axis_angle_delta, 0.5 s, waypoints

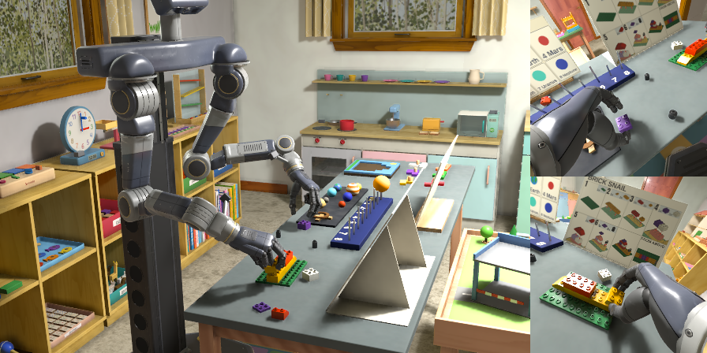R 465 -142 796, 9 43 -90, 94 27 22, 26, tips 14 26 124, 23 67 125, 6 67 125, -10 43 56, -22 42 51. L 315 258 793, 3 -34 -94, -100 0 -3, 46, tips 15 -16 124, 23 -78 125, 7 -78 125, -10 -40 66, -21 -39 59. Base. Camera 1317 -1365 1444, -56 79 -27, 82 57 -3

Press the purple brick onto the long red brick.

right position: 0.1 0.4 -0.5; rotation: -0.07 0.38 -0.92 1.9; gripper: 1.1; thumb: 0.2 2.1 -0.6; index: -0.1 -0.9 -0.2; middle: -0.1 -1.1 -0.4; ring: 0.0 0.0 0.0; little: 0.1 -0.1 0.1
left position: 0.8 0.0 -2.8; rotation: -0.06 0.90 0.42 0.8; gripper: 4.1; thumb: 0.0 -0.4 0.1; index: 0.0 0.3 0.1; middle: -0.1 0.3 0.1; ring: 0.0 0.0 0.1; little: 0.0 0.0 0.0
base: 0.0 0.0 0.0
